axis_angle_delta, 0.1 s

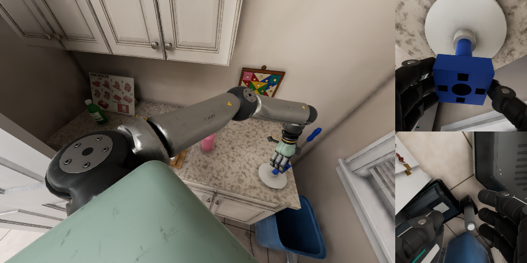R 60 -327 558, -1 0 -100, 0 100 0, 40, tips 0 -30 145, 23 28 146, 0 28 146, -23 28 146. L 643 -24 1054, -11 -29 -95, 97 -26 -3, 52, tips 0 36 144, 23 -34 147, 0 -34 147, -23 -34 147. Base. Head 45 48. Camera 111 53 1665, 47 47 -74, 70 -71 0

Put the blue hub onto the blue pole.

right position: 0.0 0.0 0.0; gripper: 4.0; thumb: 0.0 0.0 0.0; index: 0.0 0.0 0.0; middle: 0.0 0.0 0.0; ring: 0.0 0.0 0.0
left position: -0.1 0.0 -0.4; gripper: 3.8; thumb: 0.0 -3.7 -1.3; index: 0.0 2.2 -0.5; middle: 0.0 2.2 -0.5; ring: 0.0 2.1 -0.5
base: 0.0 0.0 0.0
head: -0.1 0.0
